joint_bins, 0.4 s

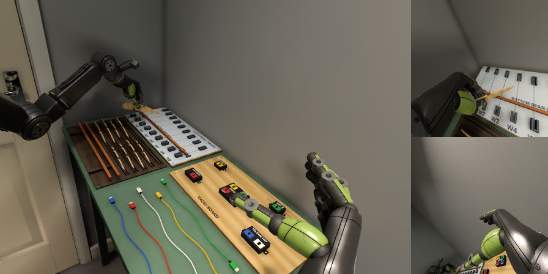R joints 2 24 34 118 -74 61 -150, 417 -275 288, 19 98 7, 94 -20 26, 96, tips 15 -12 123, 21 106 124, 4 106 125, -13 107 122, -28 104 102. L joints 32 34 11 82 22 -79 31, 571 500 77, 20 -21 -96, -74 -67 -1, 1, tips 15 -39 124, 22 -55 124, 5 -54 123, -10 -40 66, -21 -39 59. Torso joints 453. Base. Camera 174 -407 484, 57 67 -49, 79 -61 9

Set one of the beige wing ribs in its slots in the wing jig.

128 128 128 128 128 128 128 255 128 128 128 128 128 128 128 128 128 128 128 128 128 128 128 157 104 109 102 49 117 211 0 128 128 128 128 128 128 128 128 128 128 128 128 128 128 128 128 128 128 128
